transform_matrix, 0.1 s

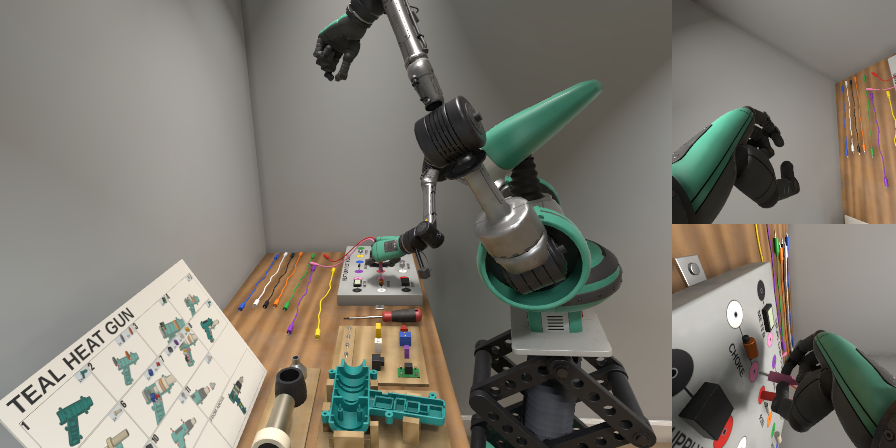R 447 -108 72, 37 -64 -67, 90 42 9, 1, tips 18 34 107, 19 56 108, 6 44 66, -10 42 59, -22 41 53. L 477 136 598, 34 20 -92, -72 68 -12, 11, tips 18 -28 106, 18 -66 108, 6 -43 75, -10 -40 66, -21 -39 60. Base. Camera 126 1005 536, 37 -89 -27, -93 -37 -5
right matrix: -0.224 0.903 0.366 0.447 0.642 0.419 -0.642 -0.108 -0.733 0.091 -0.674 0.072; gripper: 0.001; thumb: 0.018 0.034 0.107; index: 0.019 0.056 0.108; middle: 0.006 0.044 0.066; ring: -0.010 0.042 0.059; little: -0.022 0.041 0.053
left matrix: -0.601 -0.724 0.339 0.477 -0.707 0.679 0.198 0.136 -0.374 -0.121 -0.920 0.598; gripper: 0.011; thumb: 0.018 -0.028 0.106; index: 0.018 -0.066 0.108; middle: 0.006 -0.043 0.075; ring: -0.010 -0.040 0.066; little: -0.021 -0.039 0.060
base: 0.000 0.000 0.000

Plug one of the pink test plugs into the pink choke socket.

right matrix: -0.223 0.903 0.367 0.447 0.642 0.420 -0.641 -0.108 -0.733 0.092 -0.674 0.065; gripper: 0.000; thumb: 0.018 0.037 0.105; index: 0.020 0.052 0.107; middle: 0.006 0.044 0.065; little: -0.022 0.040 0.053
left matrix: -0.601 -0.724 0.339 0.478 -0.707 0.679 0.198 0.136 -0.374 -0.121 -0.920 0.598; thumb: 0.018 -0.029 0.106
base: 0.000 0.000 0.001
